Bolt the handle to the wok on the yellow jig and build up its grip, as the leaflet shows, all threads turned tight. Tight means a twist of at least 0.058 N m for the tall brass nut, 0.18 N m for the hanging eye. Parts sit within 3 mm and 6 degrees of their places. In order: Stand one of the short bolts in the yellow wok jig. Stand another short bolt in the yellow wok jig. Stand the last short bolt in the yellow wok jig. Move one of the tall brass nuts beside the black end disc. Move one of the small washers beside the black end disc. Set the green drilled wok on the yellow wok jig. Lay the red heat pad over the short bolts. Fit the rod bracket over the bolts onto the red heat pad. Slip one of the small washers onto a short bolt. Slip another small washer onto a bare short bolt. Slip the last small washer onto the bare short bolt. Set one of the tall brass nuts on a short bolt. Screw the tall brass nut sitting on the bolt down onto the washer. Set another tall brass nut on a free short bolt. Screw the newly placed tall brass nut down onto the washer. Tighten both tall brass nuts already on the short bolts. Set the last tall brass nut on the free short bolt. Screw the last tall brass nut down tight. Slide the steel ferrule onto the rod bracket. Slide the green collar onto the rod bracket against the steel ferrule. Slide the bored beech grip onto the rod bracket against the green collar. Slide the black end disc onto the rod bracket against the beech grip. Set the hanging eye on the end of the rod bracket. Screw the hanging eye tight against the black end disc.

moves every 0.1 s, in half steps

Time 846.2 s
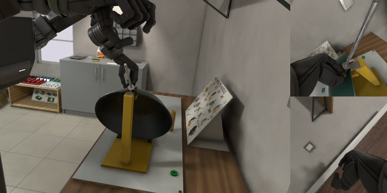C519 R497510343563577490576436489011t514523591i514556592m505536562r492534555l483533550e398526309 L487559441500600500402500481003t511470604i518451606m503460604r489458603l477456592e444483503

Lt502499500i500501500m500498501r500501500l500501500
Lt502487496i499507497m500502499r500502499l500502500
Lt504475488i499514493m500506496
Lt505468482i498519491m501509495
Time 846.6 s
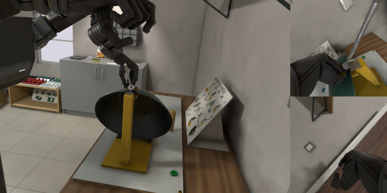C519 R497510343563577490576436489011t514523591i514556592m505536562r492534555l483533550e398526309 L487559441500600500402500481001t512469604i518451606m503459604r489459602l476457592e444483503

Lt505473486i498517492m501506497
Lt507474486i497518492m501507497l500501500
Lt507476486
Li499517492m501510495r500501500
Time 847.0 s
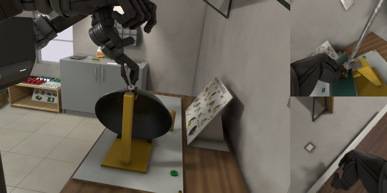C519 R498510344563577490576436489011t514523591i514556592m505536562r492534555l483533550e398526309 L488559442500600500402500481000t511456599i516454605m502460604r489460602l476459592e444483503

Li500518492r500502500l501502500
Lt505484490m502508496
Lt504488493i498518492
Lt498521508i500493500
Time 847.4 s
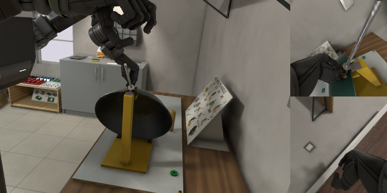C519 R497510343563577490576436489011t514523591i514556592m505536562r492534555l483533550e398526309 L488559441500600500402500481000t512449596i519455605m504465602r489462602l477460592e444483503

Lt497525508i499493500
hold
hold
Lt496531508
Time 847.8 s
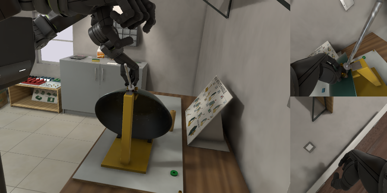C519 R497510343563577490576436489011t514523591i514556592m505536562r492534555l483533550e398526309 L488559441500600500402500481000t513454597i518447605m504469600r489462602l477461592e444483503

Lt498532508
Lt499533508
Lt501534507
Lt502535507
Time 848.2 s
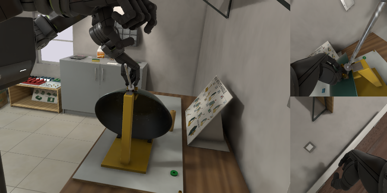C519 R498510344563577490576436489011t514523591i514556592m505536562r492534555l483533550e398526309 L488558442500600500402500481000t513457598i518447605m504470600r489462602l477461592e444483504

Lt503536507
Lt502537507
hold
Lt502537506
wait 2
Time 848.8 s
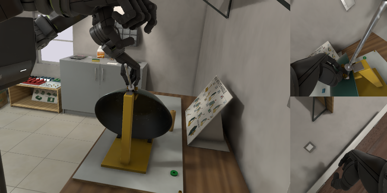C519 R498510344563577490576436489011t514523591i514556592m505536562r492534555l483533550e398526309 L489558442501600500402501480000t514461598i518447605m504471599r489462602l477461592e444483504

L487500494t502537506
L486494493
L487490492
L493492497t498526502
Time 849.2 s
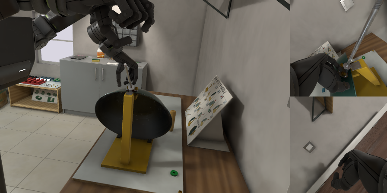C519 R497510343563577490576436489011t514523591i514556592m505536562r492534555l483533550e398526309 L487557441500600500402500481019t516491605i518447605m504470600r489462602l477461592e444483504

L501488502t495494501
L503490505t494482500
L501492504t496479499
Lt498486499
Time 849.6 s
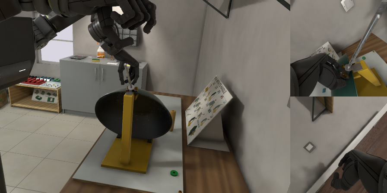C519 R497510343563577490576436489011t514523591i514556592m505536562r492534555l483533550e398526309 L487556441500600500402500481010t510481605i518447605m504470600r489462602l477461592e443482504

hold
hold
hold
hold
hold
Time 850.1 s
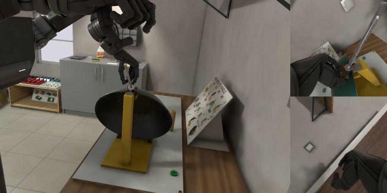C519 R497510343563577490576436489011t514523591i514556592m505536562r492534555l483533550e398526309 L487556441500600500402500481006t510477605i518447605m504468601r489462602l477461592e443482504

hold
L497500502500492500500t503497500m499481505r500487500l499489500
L497500502500486500500m499482504r500488500l500486500
L497500502500482500500r500491500
L498500501500486500500m500492501r501494500
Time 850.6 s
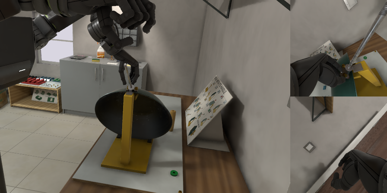C519 R497510343563577490576436489011t514523591i514556592m505536562r492534555l483533550e398526309 L487556441500600500403500475012t512474605i518447605m503452604r489451602l477449592e444482502

L498502501500490500500l500497500
L498506501
L497510502
L497512502
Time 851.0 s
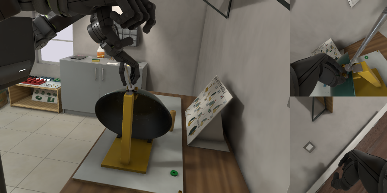C519 R497510343563577490576436489011t514523591i514556592m505536562r492534555l483533550e398526309 L487556441500600501404500471013t513474605i518447605m504448605r490448602l477446592e444482501

L498512501
L498512501
L499508503
L498506504
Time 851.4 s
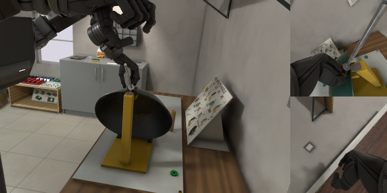C519 R497510343563577490576436489011t514523591i514556592m505536562r492534555l483533550e398526309 L487559441500600501404500471014t513474605i518447605m504448605r490447602l477446592e445483501

Le499498496
hold
hold
hold
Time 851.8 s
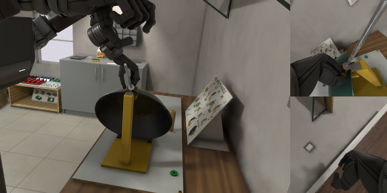C519 R497510343563577490576436489011t514523591i514556592m505536562r492534555l483533550e398526309 L487559441500600501404500471013t513474605i518447605m504448605r490447602l477446592e445483500

hold
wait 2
Lm499500501
hold
hold
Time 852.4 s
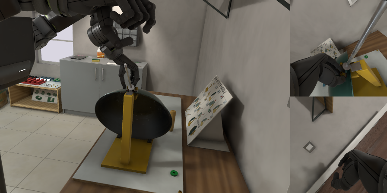C519 R497510343563577490576436489011t514523591i514556592m505536562r492534555l483533550e398526309 L487559441500600501404500471013t513474605i518447605m503448606r490447602l477446592e445483500

hold
Lm501500499
L498498501
hold
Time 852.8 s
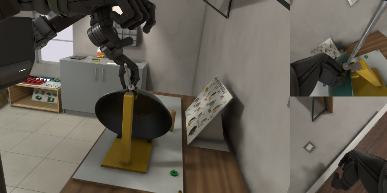C519 R497510343563577490576436489011t514523591i514556592m505536562r492534555l483533550e398526309 L487559441500600501404500471013t513474605i518447605m503448605r490447602l477446592e445483500

L499498498
hold
hold
Lm500499501
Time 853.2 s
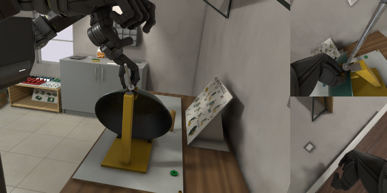C519 R497510343563577490576436489011t514523591i514556592m505536562r492534555l483533550e398526309 L487559440500600501404500471013t513474605i518447605m504448605r490447602l477446592e445483500

hold
hold
Lt500494499i500504500m500504500r500504500l500506500
Lt500494500m500505500
Li500504500m500505500l500506500
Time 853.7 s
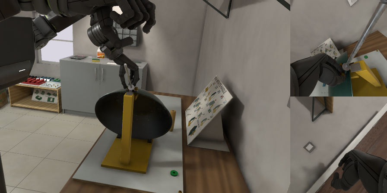C519 R497510343563577490576436489011t514523591i514556592m505536562r492534555l483533550e398526309 L487559440500600501404500471007t513471605i518450605m504451605r490450602l477450592e445483500

Lt500501500i500504500m500505500r500504500l500506500
Li500499500m500505500r500504500
Lt501492497i500503499m500501499r500506500
Lt502478492i499510496m500503498
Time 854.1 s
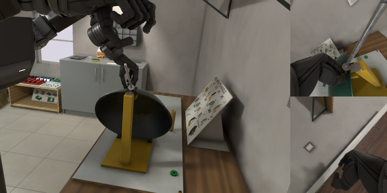C519 R497510343563577490576436489011t514523591i514556592m505536562r492534555l483533550e398526309 L487559440500600501404500471005t513471605i518451605m504456605r490455602l476456592e445483500

Lt504468485i499516493m500505496
Lt503473488i499514494m500505497
Lt504472486i499517493
Lt505471483i498520490
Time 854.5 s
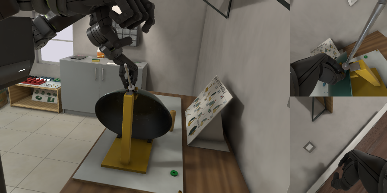C519 R497510343563577490576436489011t514523591i514556592m505536562r492534555l483533550e398526309 L487559440500600501404500471000t512466604i518450605m503460602r490458602l476456592e445483500

Lt506470482m500503498
hold
Lt506470482i497515493
hold
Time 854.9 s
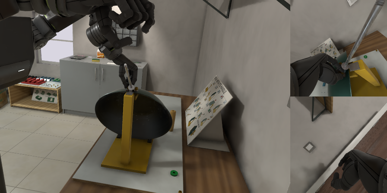C519 R497510343563577490576436489011t514523591i514556592m505536562r492534555l483533550e398526309 L487559440500600501404500471000t511465603i521453604m503461601r490458602l476456592e445483500

Lm501501500
hold
Lt507473484i492513494m501504499
hold
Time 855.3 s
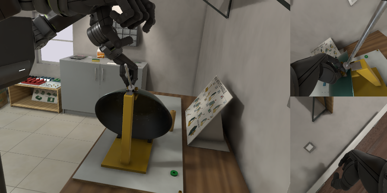C519 R497510344563577490576436489011t514523591i514556592m505536562r492534555l483533550e398526309 L487559441500600501404500470000t509459601i525455604m504457604r490458602l476456592e445483500

hold
Lt504494497i496506497
Lt508520504i501494500m501509496
Lt513520504i501493500
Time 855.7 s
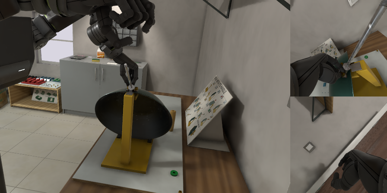C519 R497510343563577490576436489011t514523591i514556592m505536562r492534555l483533550e398526309 L487558441500600501404500471000t510460601i522452605m504457604r490458602l476456592e445482500

Lt514522503i501493500
Lt514526502i501496500
Lt501513501i499500500
Lt492498500i498501501
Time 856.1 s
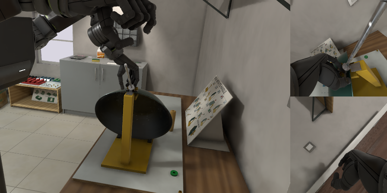C519 R497510343563577490576436489011t514523591i514556592m505536562r492534555l483533550e398526309 L487559440500600501404500471018t524487604i522448604m504464600r490458602l476456592e445483500

Lt489489500i497504501
Lt492488500i498502501
Li500500501
Li501498500
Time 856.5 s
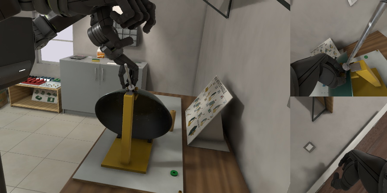C519 R497510343563577490576436489011t514523591i514556592m505536562r492534555l483533550e398526309 L487559440500600501404500471006t513475605i520450606m504464600r490458602l476456592e445483500

hold
hold
Lt500499500i497500500m500481506r500492500l500492500
Lm499478506
Lm499477506r500491500
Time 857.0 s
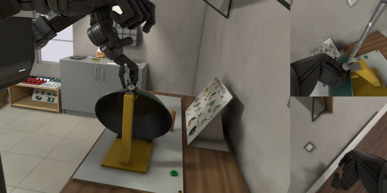C519 R497510343563577490576436489011t514523591i514556592m505536562r492534555l483533550e398526309 L487559440500600501404500471008t512474605i519448606m504457603r490454602l476452592e445483500

Li499500500m498492501l500495500
Lm499497501
L499502503
L499502503499502498500m500499501
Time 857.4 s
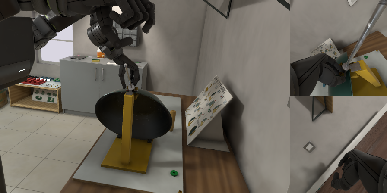C519 R497510343563577490576436489011t514523591i514556592m505536562r492534555l483533550e398526309 L487559440500600501404500471013t512473605i518448606m503446605r490448602l476446592e445483500

L498502504499506498500
L498500504500510500500
L499500503498512501500m500498501
L498500501498510501500m500499501
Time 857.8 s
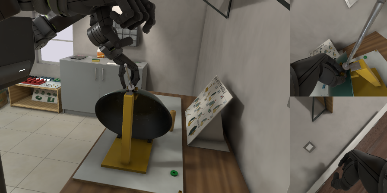C519 R497510343563577490576436489011t514523591i514556592m505536562r492534555l483533550e398526309 L487559441500600500403500475013t512473605i517448606m503447605r490447602l476446592e445483501

hold
Lm501499501
hold
hold
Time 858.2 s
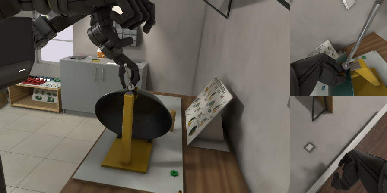C519 R497510343563577490576436489011t514523591i514556592m505536562r492534555l483533550e398526309 L487559440500600500403500477012t512473605i517448606m503449605r490447602l476446592e445483502

hold
hold
Lt500494500i500506500m500504501r500504500l501507500
L499500503m500505500
Lt500494500m500505500r500504500l500507499
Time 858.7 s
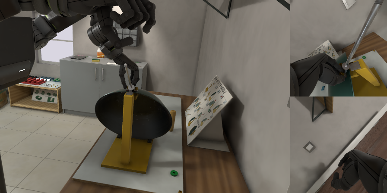C519 R497510343563577490576436489011t514523591i514556592m505536562r492534555l483533550e398526309 L487559440500600500403500477006t512470605i518451606m504452606r490450602l477450592e445483502

Lt500498499i500501499m500506499r500504500l500506499
Lt501492497i500506498m500502499r500506500l500506500
Lt502480492i499513495m500504498r500508500
Lt504470485i499520492m500505496r500506500
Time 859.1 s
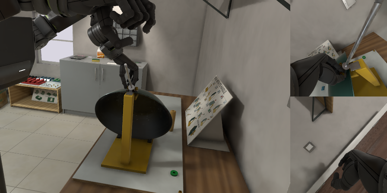C519 R497510343563577490576436489011t514523591i514556592m505536562r492534555l483533550e398526309 L487559440500600500403500478002t512468604i518451606m504456604r490456602l477457592e445483502

Lt505467482i498522490m500506496
hold
Li501524489m500501500
Lt506470484m501501500
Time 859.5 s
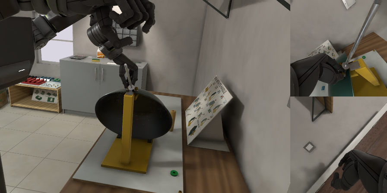C519 R497510343563577490576436489011t514523591i514556592m505536562r492534555l483533550e398526309 L487559440500600500403500478000t512466604i518450606m503461601r490460602l477458592e445483502

hold
hold
hold
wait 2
L501500502500512500500
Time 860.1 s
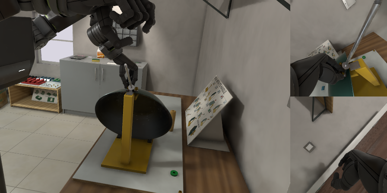C519 R497510343563577490576436489011t514523591i514556592m505536562r492534555l483533550e398526309 L487559440500600500403500478000t512466604i518450606m504461602r490460602l477458592e445483502

L501500502500522500500
L501500502500522500500
hold
L501500502
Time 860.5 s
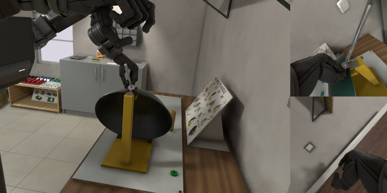C519 R497510343563577490576436489011t514523591i514556592m505536562r492534555l483533550e398526309 L487559441500600500401500487000t513466604i518450607m504461602r490460602l477458592e444484505

hold
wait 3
L501500502500506500500
L501500502500512500500
L501500502500512500500
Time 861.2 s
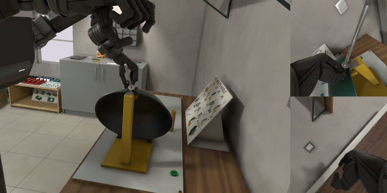C519 R497510343563577490576436489011t514523591i514556592m505536562r492534555l483533550e398526309 L487559441500600500400500492000t513466604i518450607m504461602r490460602l477458592e444484506

hold
hold
hold
Lt501486494i499510496
Lt499512499i500494500
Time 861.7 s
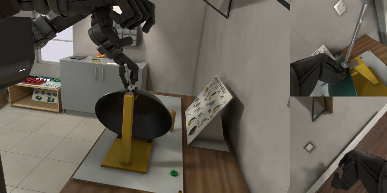C519 R497510343563577490576436489011t514523591i514556592m505536562r492534555l483533550e398526309 L487559441500600500400500494000t513467604i518450607m504461602r490460602l477458592e444484506

Lt500510499
Lt501509498
Lt500506500m500498501
Lt500500501i500499500
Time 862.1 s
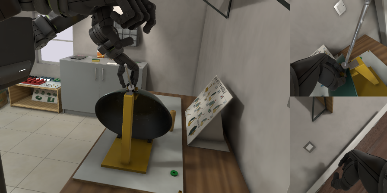C519 R497510343563577490576436489011t514523591i514556592m505536562r492534555l483533550e398526309 L487559441500600500400500494010t514477603i517446606m504462601r490460602l477458592e444484506

Lt499498501i500500499m500497501
Li500496500m500499500
Li500495500
hold
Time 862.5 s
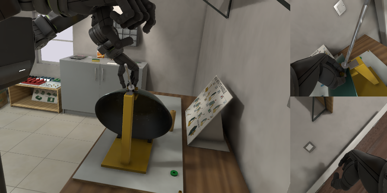C519 R497510343563577490576436489011t514523591i514556592m505536562r492534555l483533550e398526309 L487559441500600500400500494010t513475604i517445606m504461601r490460602l477458592e444484506

Lt500499501
Li500496500
Li500496500
Li500495500
L499488503i500495500
